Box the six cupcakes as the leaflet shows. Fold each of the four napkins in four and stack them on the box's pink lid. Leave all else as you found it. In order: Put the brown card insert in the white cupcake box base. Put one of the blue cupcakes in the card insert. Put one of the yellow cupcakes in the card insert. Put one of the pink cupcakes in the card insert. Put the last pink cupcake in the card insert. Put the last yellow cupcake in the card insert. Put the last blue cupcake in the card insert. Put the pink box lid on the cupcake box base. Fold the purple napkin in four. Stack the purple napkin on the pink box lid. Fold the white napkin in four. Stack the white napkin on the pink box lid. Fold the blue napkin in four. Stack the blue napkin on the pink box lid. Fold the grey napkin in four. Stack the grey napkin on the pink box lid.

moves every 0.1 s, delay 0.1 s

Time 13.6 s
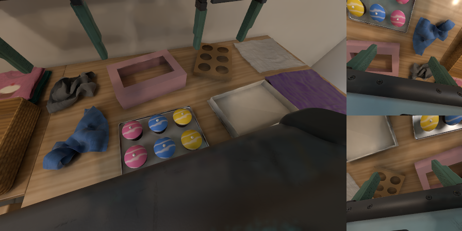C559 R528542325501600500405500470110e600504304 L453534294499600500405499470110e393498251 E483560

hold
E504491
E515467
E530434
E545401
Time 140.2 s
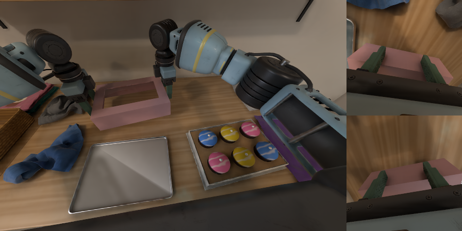C550 R493585352500600500530500405077e556542308 L421585328500600500472500596076e379545266 E492550

R503497483 L507497487
R504498484 L508497486
R504498485 L508497487
R503497486 L507497488
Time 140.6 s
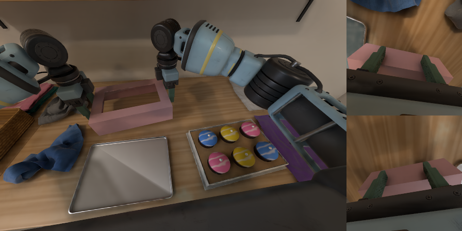C550 R495584345501600500530500404077e562543308 L424584322499600500473500596076e377545264 E492550

R501498488 L506498491
R500499490500501501500 L504499494
R499500494 L503499497
R499500497
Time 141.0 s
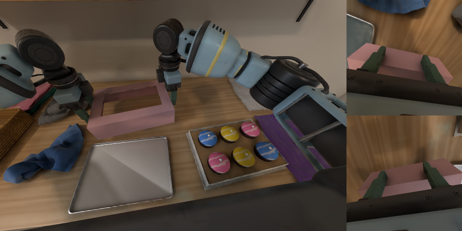C550 R497583341500600501529501404077e565544308 L425583319499600500473500596076e376545262 E492550

hold
L502500500
hold
L502500501500500499500
L502500501500501499500
hold
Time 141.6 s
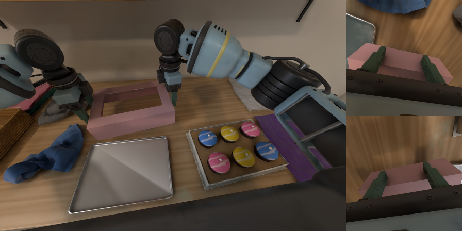C550 R497583341500600500529500404077e565544308 L425583319500600500474500596076e376545262 E492550

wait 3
R498499498 L503500499
R500498495 L504499497
R502495491 L506496494500501500500
R505493487 L509493489
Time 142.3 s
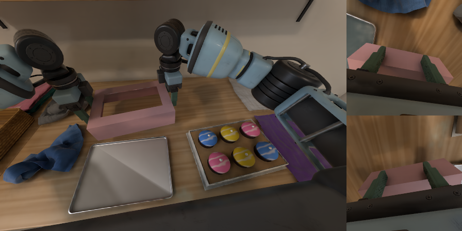C550 R498583340500600500528500404077e567544308 L426583318500600500474500597076e376545262 E492550

R507490483 L511490484
R509489480 L513488481500501500500
R511488476499501500500 L514488480
R512488476 L515488481500502500500
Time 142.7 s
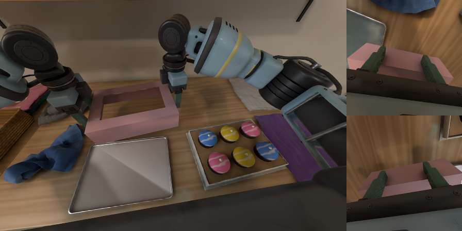C550 R502579332500600500528500404077e573543308 L430579311500600500474500597076e375544261 E492550

R514489478 L517489482
R516490481 L519490482
R519492482500500501500 L521492484500501499500
R522492483500501500500 L522492487500502500500
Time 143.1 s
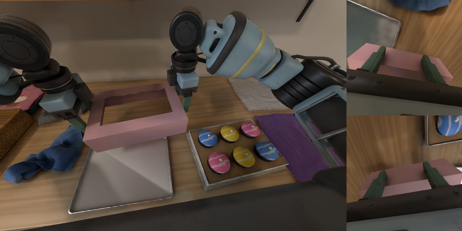C550 R509574324500600500527500404077e582543306 L436574303500600500475500597076e376542262 E492550

R525494486 L523494488
R526496490 L523496489
R528499493 L524498491
R528500494 L525499493
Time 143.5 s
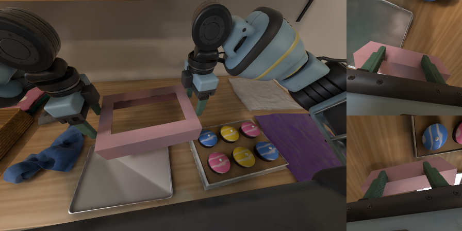C550 R520572318500600501526501403077e592543303 L446572298499600500477500597076e381541268 E492550

R527500494 L527500495
R526500493500501500500 L528501496500501499500
R525501493 L528501496
R524500494 L528501495
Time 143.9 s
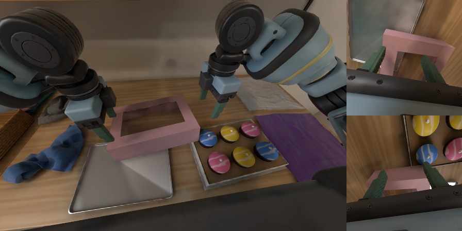C550 R531572315500600500525500403077e603544298 L458572295500600500478500597076e389540274 E492550

R524500495 L528500495
R525501494 L528500495
R525501494 L528499496499501500500
R524500495 L528499496
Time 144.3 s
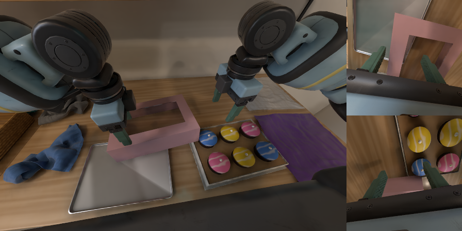C550 R542572313500600500525500403077e613545292 L470572293500600500478500598076e399539281 E492550

R525500494500501500500 L528500496
R525500493 L528500495
R525500494 L528500495
R524500494 L528500495
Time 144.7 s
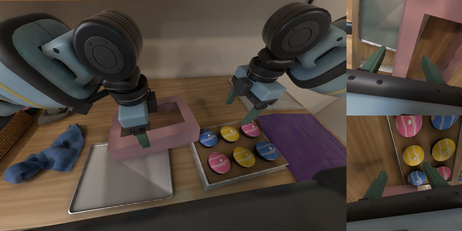C550 R553572310499600500524500403077e622546284 L482572291500600500479500598076e410538286 E492550

R524500495 L527500496500501500500
R524500495 L527500496
R525501494 L528500495
R525501493500501500500 L528500495
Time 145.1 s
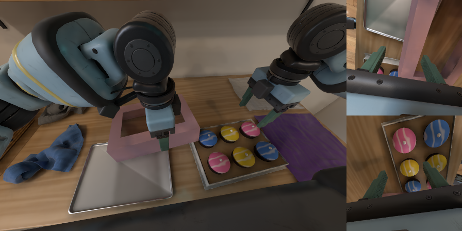C550 R564572307499600500524500403077e630545275 L494572290499600500479500598076e422537289 E492550

R525500493 L528500495
R525500494 L528500495
R525500495 L527501496500501499500
R525499494500501499500 L527501496
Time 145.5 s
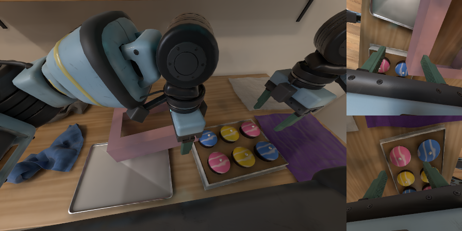C550 R575572305499600500524500403077e637544264 L507572287500600500480500598076e433536291 E492550

R523499494 L526501495
R520500495 L523500495
R515500496 L518500497
R509500497 L512499498500500500500
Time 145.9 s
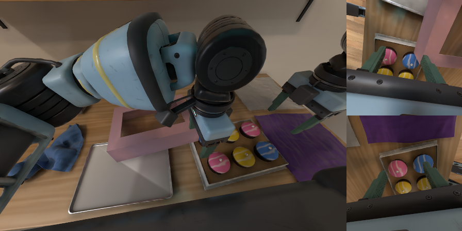C550 R584572302500600500523500403077e641543256 L517573286500600500480500598076e443535291 E492550

R504500499 L507499499
R501500500
hold
hold
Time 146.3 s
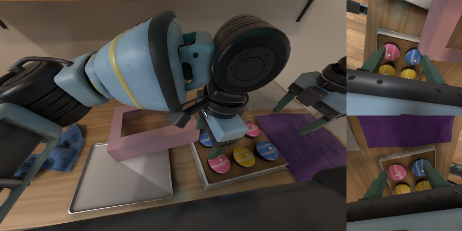C550 R586572302500600500523500403077e642543254 L520572285500600500480500598076e445535290 E492550

R497500501500500500497 L496500501500500500486e496496500
R492500502500500500496 L490500503e488493500
R484499505 L481500505e478492500
R477499508499500499497 L473500507499500499500e469492499
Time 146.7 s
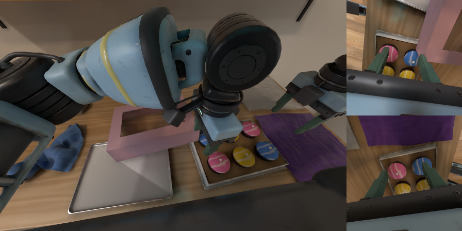C550 R582572303500600500523500403073e640543259 L515572286500600500480500598062e440532290 E492550

R471499510 L466500509e462489497
R468499511499500499497e480501534 L462499510499500499500e459491496
R467500511498500499500e479495533 L460500510499499499500e458500493
R467499511499500499497e479488529 L461499510499499499500e460503493
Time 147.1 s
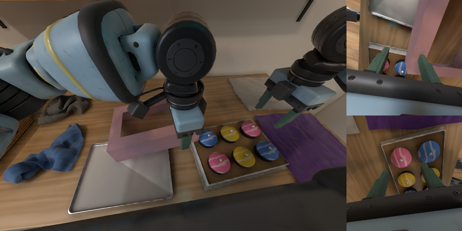C550 R569572307502600498523498403067e631544273 L499572290502600498479502598062e423530288 E492550

R467499511499500499500e478485527 L461500510
R467499511499500500497e477484525 L460500510499500499500
R467499511499500500500e476481523 L460500510
R467499511499500499500e475481522 L460500510499499499500
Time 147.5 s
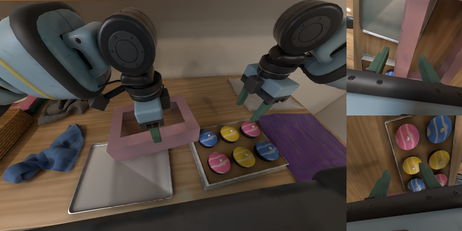C550 R555571312503600496523495403061e621536285 L482572295504600497479504598062e406532283 E492550

R467498511e473486522 L461499510499499499500
R467500511499500499500e471493522 L460501510
R467499511e470492519 L460500510499500500500
R467498511499499500500e471486516 L460499510499499500500
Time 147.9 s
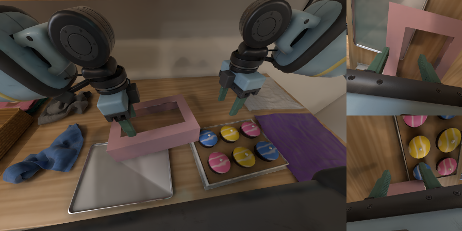C550 R540571317505600495522494403061e608531294 L465572299505600495479506597062e392535276 E492550

R468499510499499499500e470488515 L461500510499499499500
R468500510499500499500e468493515 L461500510499499499500
R468502511499500499500 L461502509
R470504510 L464506509499500499500
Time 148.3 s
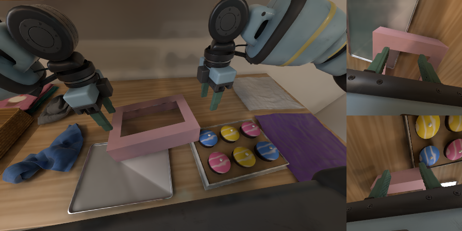C550 R526571322507600493523492403061e594528301 L448572303506600494477508597062e381537268 E492550

R479516506 L476521506
R489526502500500500500 L489532502
R496529500 L498535500
R500526499 L502531499500499501500e497511497
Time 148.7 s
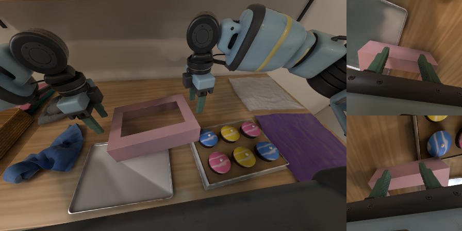C550 R520580323507599493523491403061e589532303 L441584305508599493478509597062e377544263 E492550

R501519499 L502522499
R501511499 L501512499
R500505499 L501505499
L500502500
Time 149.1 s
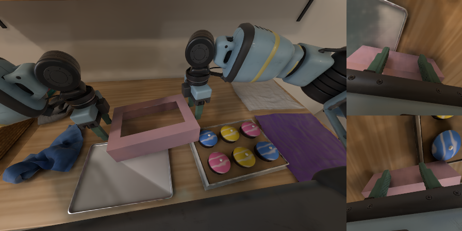C550 R520586323507600493523491403061e590535304 L442590304507599493477509597062e377546263 E492550

hold
L500500500
hold
R500500500 L501500500
hold
R499501500 L502500499
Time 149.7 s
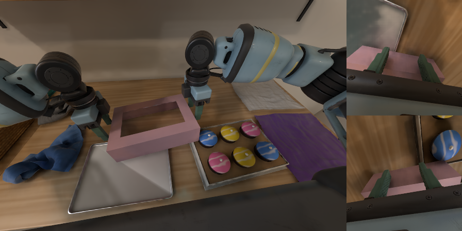C550 R520586323507600493523492403061e590535304 L442590304507599493477509597062e377546263 E492550

R498502500 L503501498500501500500
R498502500 L504501498
R499502500500499500500 L504501498
R499502500 L503501498
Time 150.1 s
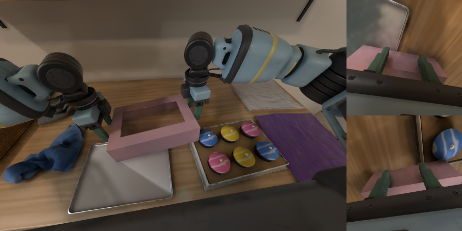C550 R519587323507600493523492403061e589536304 L443591304507599493478509597062e377546264 E492550

R498502499 L502501498
L502501499
hold
hold
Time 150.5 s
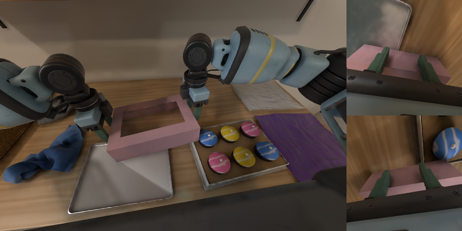C550 R519587323507600493524492403061e589536304 L444591303507599493478509597062e378546264 E492550

hold
L501499499
R498500499 L502499499
R497501499 L503500500
R497501499 L503500501
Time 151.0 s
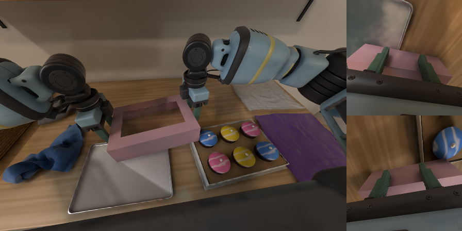C550 R518587323507600493524491403061e588536304 L445591303507600493477509597062e378546264 E492550

R496501499 L504500501
L503501501500501499500
hold
hold
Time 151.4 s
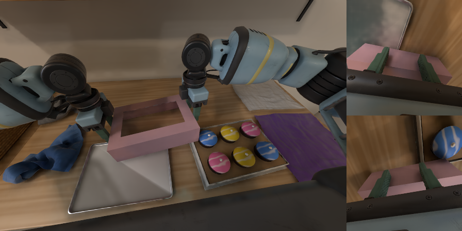C550 R518587323507600493524492403061e588536304 L445591303507599493477509597062e378546265 E492550

hold
hold
L503501501
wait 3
L503500500
R497500499
R497498499 L503498501
R497496499 L503496501
R497494499 L503494500
R497493499 L503492500
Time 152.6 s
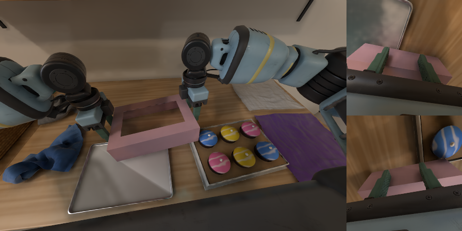C550 R518586322507599493524491403061e588536304 L445590303507599492478509597062e378546265 E492550

R497491500 L503491500
R497490500 L503490501501501500500
R497491499501500502500 L503489501
R497492499 L503487501502501501500
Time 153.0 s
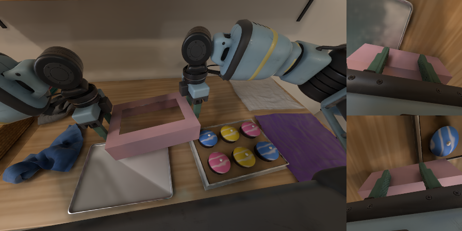C550 R518583323507600493524492403061e588534304 L445586303506600493477508597062e378544265 E492550

R497491500501500502500 L503488501
R497491500502500502500 L503488503502502501500
R497491498502501502500 L503488502502502501500
R497490498 L503488502502502501500
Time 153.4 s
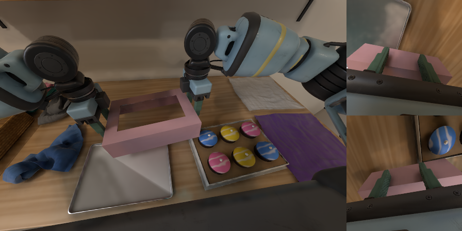C550 R518579323505600496524495403061e589533303 L445581304504600495478505597062e379541266 E492550

R497491499501500502500 L503488502501502501500
R496491499502500502500 L503488501502501501500
R496491499502500502500 L503488500502501501500
R497492499501500502500 L503490500
